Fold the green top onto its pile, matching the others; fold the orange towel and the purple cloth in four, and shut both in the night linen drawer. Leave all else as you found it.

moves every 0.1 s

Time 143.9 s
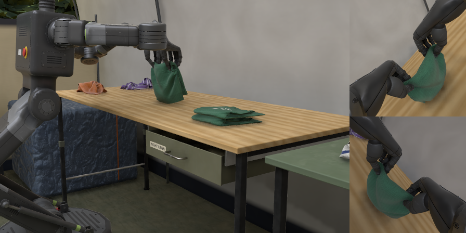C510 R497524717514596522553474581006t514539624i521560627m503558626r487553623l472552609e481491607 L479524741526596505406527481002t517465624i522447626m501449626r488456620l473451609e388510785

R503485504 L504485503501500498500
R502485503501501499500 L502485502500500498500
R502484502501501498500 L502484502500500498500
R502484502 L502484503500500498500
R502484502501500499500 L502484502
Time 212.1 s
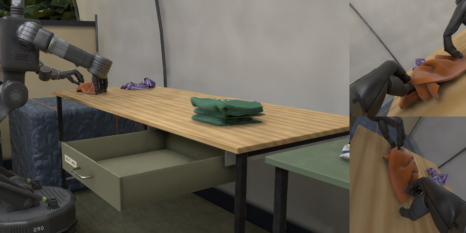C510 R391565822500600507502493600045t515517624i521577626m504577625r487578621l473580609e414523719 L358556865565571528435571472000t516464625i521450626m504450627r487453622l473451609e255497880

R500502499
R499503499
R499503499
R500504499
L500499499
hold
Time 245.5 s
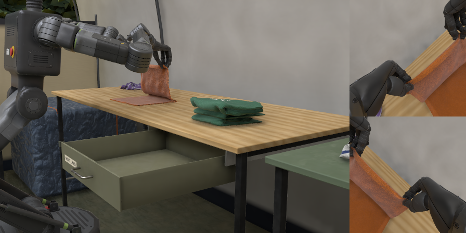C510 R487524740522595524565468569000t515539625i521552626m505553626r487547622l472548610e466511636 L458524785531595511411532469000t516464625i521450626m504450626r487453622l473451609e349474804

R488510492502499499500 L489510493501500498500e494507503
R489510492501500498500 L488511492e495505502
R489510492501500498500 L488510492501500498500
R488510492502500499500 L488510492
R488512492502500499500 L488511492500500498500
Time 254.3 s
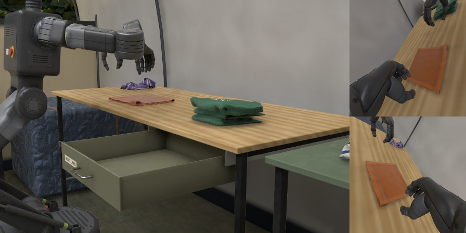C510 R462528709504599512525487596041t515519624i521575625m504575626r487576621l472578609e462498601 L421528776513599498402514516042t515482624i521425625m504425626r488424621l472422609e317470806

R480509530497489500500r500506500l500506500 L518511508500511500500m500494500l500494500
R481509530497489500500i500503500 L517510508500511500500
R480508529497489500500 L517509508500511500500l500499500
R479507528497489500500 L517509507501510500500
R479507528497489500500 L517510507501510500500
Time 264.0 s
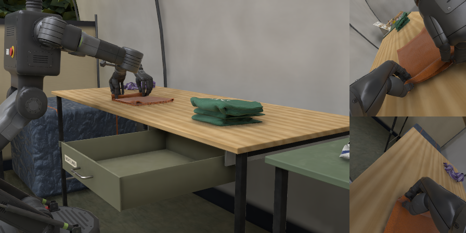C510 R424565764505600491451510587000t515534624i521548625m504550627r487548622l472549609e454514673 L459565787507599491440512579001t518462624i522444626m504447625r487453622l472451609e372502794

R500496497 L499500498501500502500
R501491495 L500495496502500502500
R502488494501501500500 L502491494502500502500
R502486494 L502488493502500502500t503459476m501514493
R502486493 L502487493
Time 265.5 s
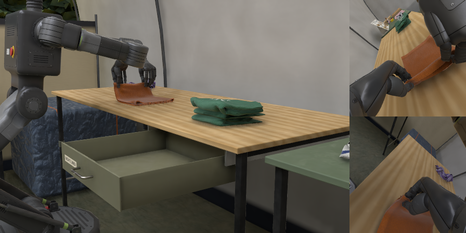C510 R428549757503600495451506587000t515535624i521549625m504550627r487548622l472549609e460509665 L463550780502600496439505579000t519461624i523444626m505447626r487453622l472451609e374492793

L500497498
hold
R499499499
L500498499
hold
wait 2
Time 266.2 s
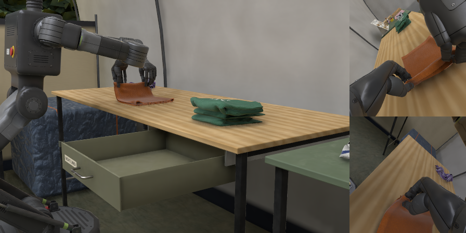C510 R429549757503600495451506587000t515535624i521549625m504550627r487548622l472549609e460508665 L463550780502600496439504579000t519461624i523444626m505447626r487453622l472451609e375491793

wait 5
L499499499
hold
hold
R502493495501500501500 L502493495
R504487491 L504487491501500500500
R506484489 L506483489
R505484489501500500500 L505483489
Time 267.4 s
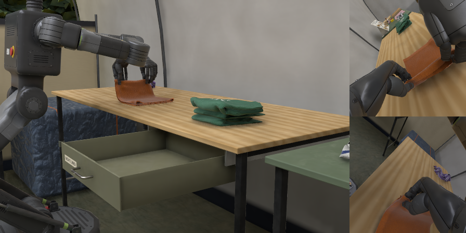C510 R430545754502600496451505587000t515535624i521549625m504550627r487548622l472549609e462507663 L465546777502600497439504579000t519461624i523444626m505447626r487453622l472451609e376489792

R505484490 L505483489501500501500
R505485490501500501500 L505484489
R505485490 L505485490
R506485489e505492490 L505484490501500500500
R505484490501500500500e505491491 L505483490
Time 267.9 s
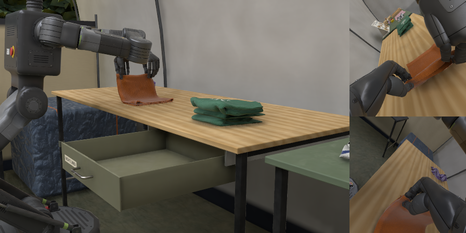C510 R434537749501600497451503587000t515535624i521549625m504550627r487548622l472549609e464504658 L468538772501600498439502580000t519461624i523444626m505447626r487453622l472451609e378485790

R505484490e504492491 L505484489
R505485490501500501500 L505485490501500500500
R505485490 L505484490
R505485489 L505484489
R505484490501500500500 L505483490501500501500
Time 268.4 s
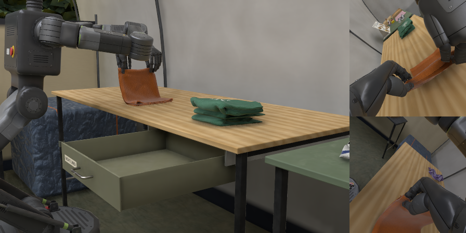C510 R436530745500600499451501587000t515535624i521549625m504550627r487548622l472549609e466501653 L471530767501600499439501580000t519461624i523444626m505447626r487453622l472451609e381481788

R505484490 L505483490e509488490
R505485490501500501500 L505484489
R505485490 L504484490501500500500
R504485490 L504484490
R503485490 L503484490
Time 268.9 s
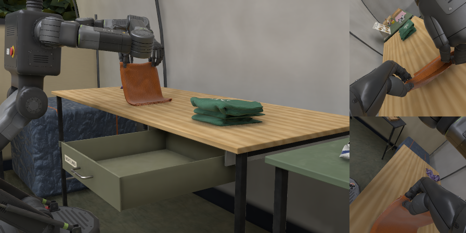C510 R439522740500600500451500587000t515535624i521549625m504550627r487548622l472549609e467498648 L474522763500600500440500580000t519461624i523444626m505447626r487453622l472451609e384475784

R501484489 L501484488
R501485488 L500485488
R501485488 L500485488
R501485489 L500485489
R500485489 L500485489
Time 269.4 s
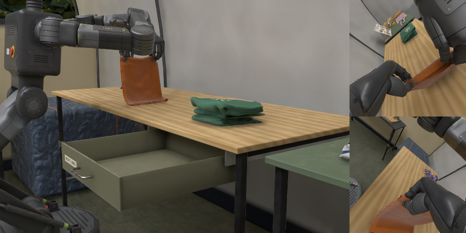C510 R441515734500600500451500587000t515535624i521549625m504550627r487548622l472549609e468495644 L475515757500600500440500580000t519461624i523444626m505447626r487453622l472451609e385472782

R500485489 L500485489
R500485489 L501485488
R501484489 L501484488
R501485488 L500485489e505489492
R500485488e502491489 L500485489
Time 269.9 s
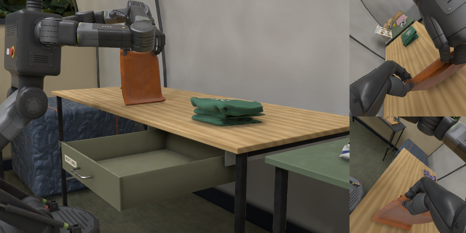C510 R441508728500600500451500587000t515535624i521549625m504550627r487548622l472549609e469492640 L476508751500600501440500580000t519461624i523444626m505447626r487453622l472451609e387467779

R500485489 L499485489
R497485489 L497485489
R494486489 L494486489
R492487488 L492487489
R492487488500500500500 L491487489
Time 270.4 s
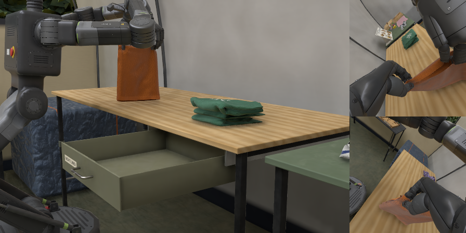C510 R440502723500600500451500587000t515535624i521549625m504550627r487548622l472549609e470487636 L474502746500600501440500580000t519461624i523444626m505447626r487453622l472451609e386463778

R491487488 L491487488
R492487489 L492487488
R492487489 L492486488
R492488489 L492488490
R495492493 L494492494
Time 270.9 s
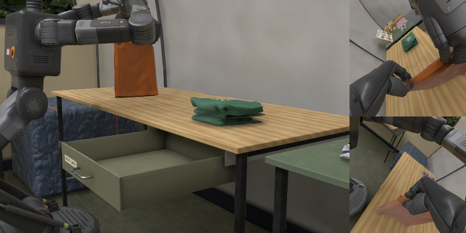C510 R436495717500600500451499587000t515535624i521549625m504550627r487548622l472549609e470485633 L470495739500600501440500580000t519461624i523444626m505447626r487453622l472451609e384459778

hold
hold
hold
R498499500
hold
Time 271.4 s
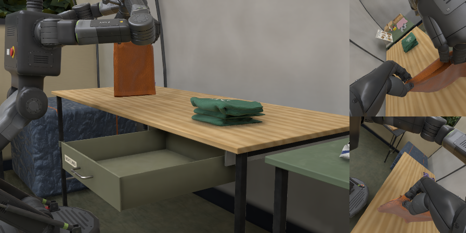C510 R436495716499600500451500587000t515535624i521549625m504550627r487548622l472549609e470484632 L470495739500600500440500580000t519461624i523444626m505447626r487453622l472451609e384459778

hold
R497499501 L497498500
R497499501
hold
R498499500
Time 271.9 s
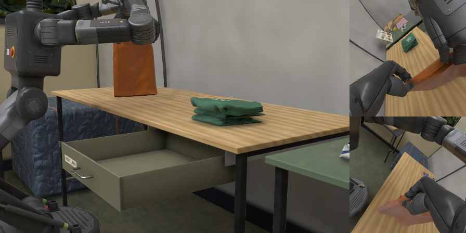C510 R436495717499600500451500587000t515535624i521549625m504550627r487548622l472549609e470484633 L470495739500600500440500580000t519461624i523444626m505447626r487453622l472451609e384458778

hold
hold
hold
hold
hold
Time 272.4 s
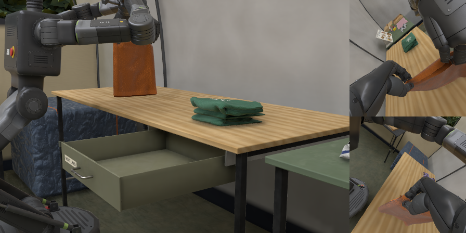C510 R436495717499600500451500587000t515535624i521549625m504550627r487548622l472549609e470484633 L470495739500600500440500580000t519461624i523444626m505447626r487453622l472451609e384458778

hold
hold
hold
hold
hold
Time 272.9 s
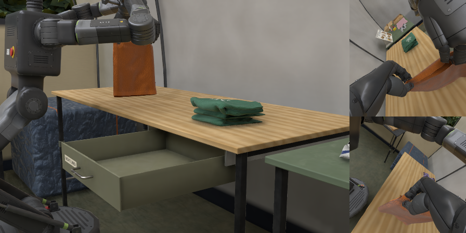C510 R436495717499600500451500587000t515535624i521549625m504550627r487548622l472549609e470484633 L470495739500600500440500580000t518461624i523444626m505447626r487453622l472451609e384458778

hold
hold
hold
hold
hold
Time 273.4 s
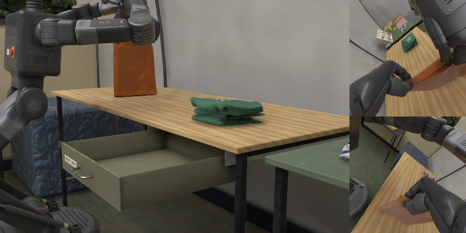C510 R436495717499600500451500587000t515535624i521549625m504550627r487548622l472549609e470484633 L470495739500600500440500580000t518461624i523444626m505447626r487453622l472451609e384458778

hold
hold
hold
hold
hold
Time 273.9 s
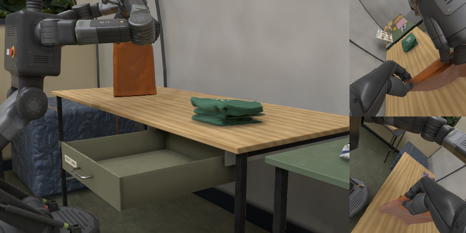C510 R436495717499600500451500587000t515535624i521549625m504550627r487548622l472549609e470484633 L470495739500600500440500580000t518461624i523444626m505447626r487453622l472451609e384458778

hold
hold
hold
hold
hold
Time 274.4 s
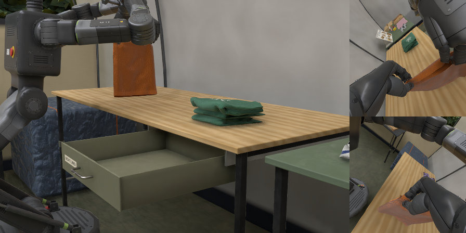C510 R436495717499600500451500587000t515535624i521549625m504550627r487548622l472549609e470484633 L470495739500600500440500580000t518461624i523444626m505447626r487453622l472451609e384458778

hold
hold
hold
hold
hold
hold
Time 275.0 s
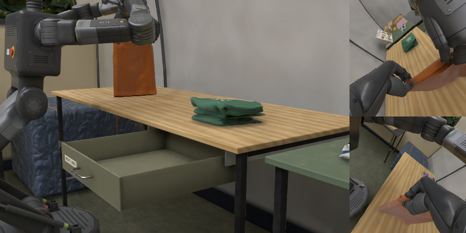C510 R436495717499600500451500587000t515535624i521549625m504550627r487548622l472549609e470484633 L470495739500600500440500580000t518461624i523444626m505447626r487453622l472451609e384458778

hold
hold
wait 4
B498499500
B491495500
B481490500
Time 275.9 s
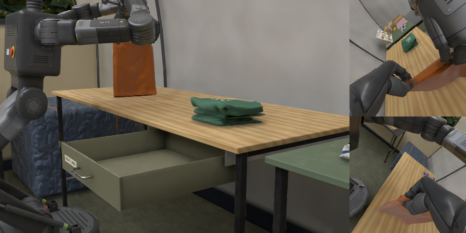C510 R435495716499600500451500587000t515535624i521549625m504550627r487548622l472549609e469484631 L470495739500600500440500580000t518461624i523444626m505447626r487453622l472451609e383458777

B470485500
B461480499
B452476499
L499499497 B447473499
B443471499
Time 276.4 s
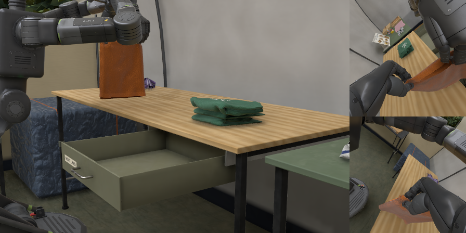C510 R423495694500600500451500587000t515535624i521549625m504550627r487548622l472549609e457484610 L457494717500600500440500580000t518461624i523444626m505447626r487453622l472451609e371458756

B440469499
B439469499
B441470499
B444471499
B449474500
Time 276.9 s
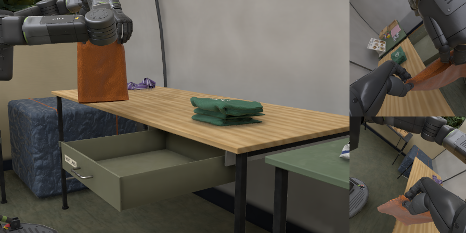C510 R406495663499600500452499588000t515535624i521549625m504550627r487548622l472549609e439484579 L440494686500600501440500580000t518461624i523444626m505447626r487453622l472451609e354459725

B456477500
B463481499
B473486499
B482491500
hold
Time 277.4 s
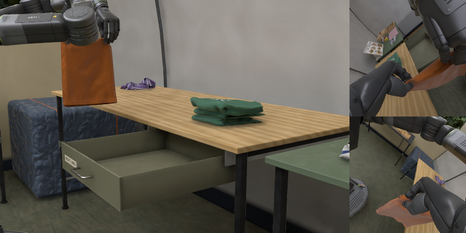C510 R396495646500600500452499588000t515535624i521549625m504550627r487548622l472549609e429484562 L430494668500600501440500580000t518461624i523444626m505447626r487453622l472451609e344459708

B499495500
B500488500
B498478500
B496469500
B495461500
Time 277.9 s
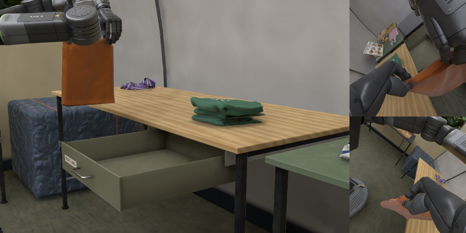C510 R399495640499600500452500588000t515535624i521549625m504550627r487548622l472549609e433484555 L434495662500600500440500580000t518461624i523444626m505447626r487453622l472451609e348458701

B494453500
B493448500
B493444500
B493439500
B493436500
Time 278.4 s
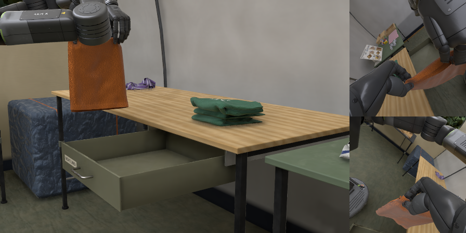C510 R412495614499600500452500588000t515535624i521549625m504550627r487548622l472549609e445484529 L446495636500600500440500580000t518461624i523444626m505447626r487453622l472451609e360459675

B493436500
B493436500
B492437500
B492439500
B493443500
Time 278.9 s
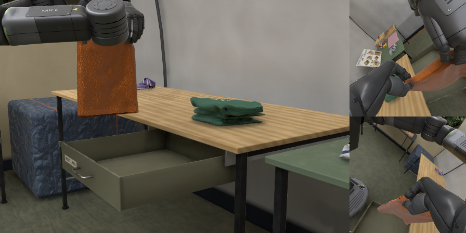C510 R427495583499600500452499588000t515535624i521549625m504550627r487548622l472549609e460484499 L461495605500600501440500580000t518461624i523444626m505447626r487453622l472451609e375458645

B494448500
B495455500
B496462500
B497470500
B497478500
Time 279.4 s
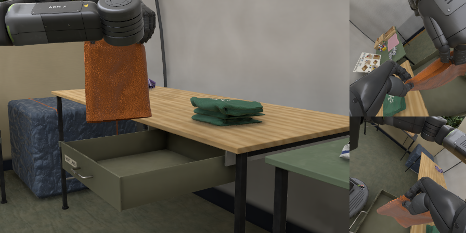C510 R437495562499600500452499588000t515535624i521549625m504550627r487548622l472549609e470484479 L472495584500600501440500580000t518461624i523444626m505447626r487453622l472451609e385459625

B498487500
hold
hold
hold
hold
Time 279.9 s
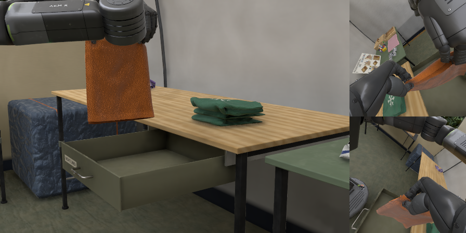C510 R438495560499600500452500588000t515535624i521549625m504550627r487548622l472549609e472484476 L472495582500600500440500580000t518461624i523444626m505447626r487453622l472451609e386459622

hold
hold
hold
hold
hold
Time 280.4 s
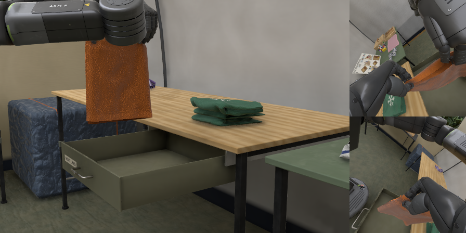C510 R438495559499600500452500588000t515535624i521549625m504550627r487548622l472549609e472484475 L473495582500600500440500580000t518461624i523444626m505447626r487453622l472451609e387458621

hold
hold
hold
hold
hold
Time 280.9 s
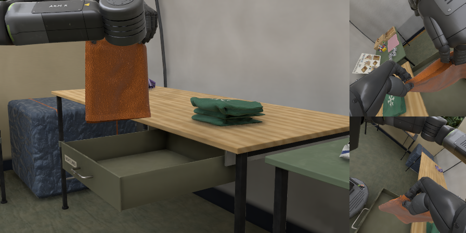C510 R438495559499600500452500588000t515535624i521549625m504550627r487548622l472549609e472484475 L473495582500600500440500580000t518461624i523444626m505447626r487453622l472451609e386458621

hold
hold
R500506498 L500506498
R501514497 L501514497
R502518496 L502519496
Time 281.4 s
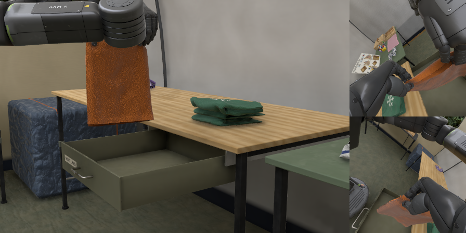C510 R439498559499600500452500588000t515535624i521549625m504550627r487548622l472549609e472486474 L473497581500600500440500580000t518461624i523444626m505447626r487453622l472451609e387460622

R502518496 L502518496
R502518495 L502518496
R502517495 L502517496
R502517496 L502518496
R502518496 L502517496e505507498
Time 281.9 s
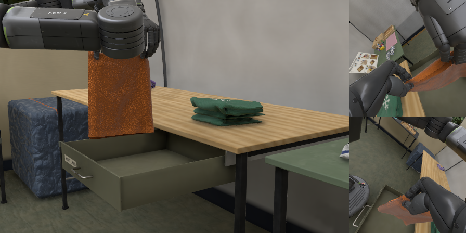C510 R441508557499600500452500588000t515535624i521549625m504550627r487548622l472549609e471492469 L475507579500600500440500580000t518461624i523444626m505447626r487453622l472451609e389465622

R502518496 L502518496e504507498
R501518496 L502517496e504507498
R502517496 L502517496
R502518496 L502518496
R502517496500500499500 L502518497
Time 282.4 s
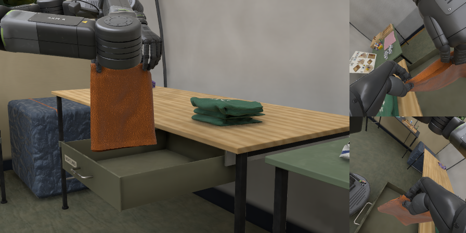C510 R442517555499600500452499588000t515535624i521549625m504550627r487548622l472549609e470498464 L477517577500600500440500580000t518461624i523444626m505447626r487453622l472451609e391469621

R502517496 L502517497
R501517496 L502517497
R501518497 L502517496
R502518496e497506491 L502518496
R502517496 L502517497
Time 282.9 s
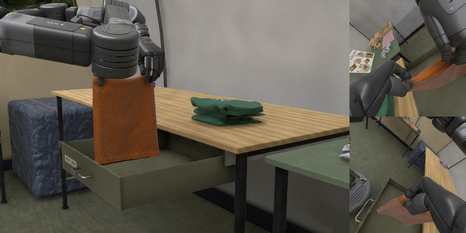C510 R444527553500600500452500587000t515535624i521549625m504550627r487548622l472549609e469502460 L479527575500600500440500580000t518461624i523444626m505447626r487453622l472451609e393475620

R501514498 L501515498e503506497
R499512500 L499512499
R498511500 L498510501
R498511500 L498510501
R499510500 L499511501
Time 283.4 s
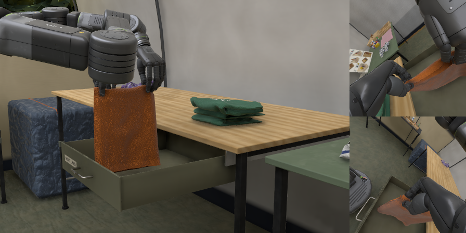C510 R444534552500600500452500588000t515535624i521549625m504550627r487548622l472549609e468505458 L479534574500600500440500580000t518461624i523444626m505447626r487453622l472451609e394478620

R498510501 L498511501
R497509503 L497509503
R494507506 L495506507
R493506508 L494506509
R493506509 L493506509
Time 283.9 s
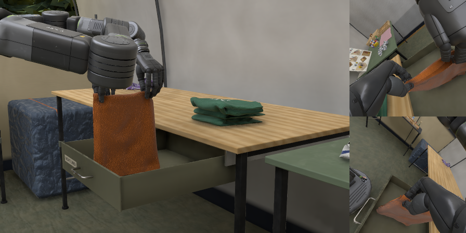C510 R443539554500600500452500587000t515535624i521549625m504550627r487548622l472549609e467507459 L478539576500600500440500580000t519461624i523444626m505447626r487453622l472451609e393481622

R493506509 L493506508
R493506508 L493506508
R494506508 L494506508
R494506508 L494506509
R494506508 L494505509e497501504
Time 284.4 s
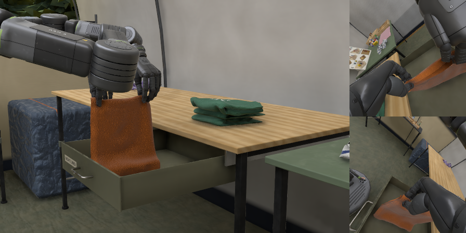C510 R440543558500600500452500587000t515535624i521549625m504550627r487548622l472549609e468510464 L475543581500600500440500580000t519461624i523444626m505447626r487453622l472451609e390483625

R493506508 L493506508
R493507509 L493506508
R493508509 L493507509
R493507509 L493507509
R493507509 L493507509
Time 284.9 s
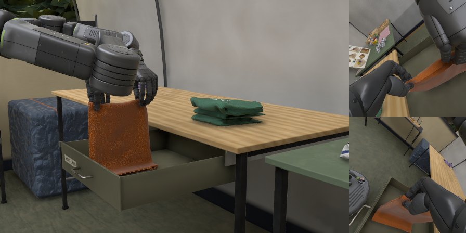C510 R437547563500600500452500587000t515535624i521549625m504550627r487548622l472549609e467512468 L472547585500600500440500580000t519461624i523444626m505447626r487453622l472451609e387484628

R493507509 L493507510
R493507509 L493507509
R493507509 L493507509
R493507509 L493507509
R493507509 L493507509
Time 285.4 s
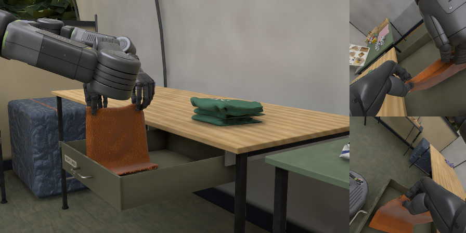C510 R434551567500600500452500587000t515535624i521549625m504550627r487548622l472549609e467515474 L469551590500600500440500580000t519461624i523444626m505447626r487453622l472451609e384487632

R493508509 L494507509
R494509508 L494508509e496503503
R494509508 L494509509
R493508508 L494509508
R493509508 L493509508
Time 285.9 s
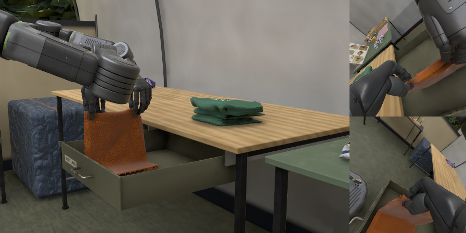C510 R432556572500600500452500587000t515535624i521549625m504550627r487548622l472549609e466518478 L466556594500600500440500580000t519461624i523444626m505447626r487453622l472451609e381489634

R494509508 L494508508
R494509508 L494509509
R493509508 L494509509
R494509508 L494509508
R494509508 L494509508
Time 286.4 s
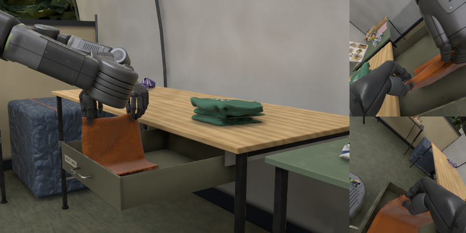C510 R429561576500600500452500587000t515535624i521549625m504550627r487548622l472549609e464521483 L463561599500600500440500580000t519461624i523444626m505447626r487453622l472451609e378493636

R493509508e499503509 L494509508
R494509508 L494508508
R494509508 L494508508
R494508508 L494508508e496503502
R494509507 L493510508e496503502
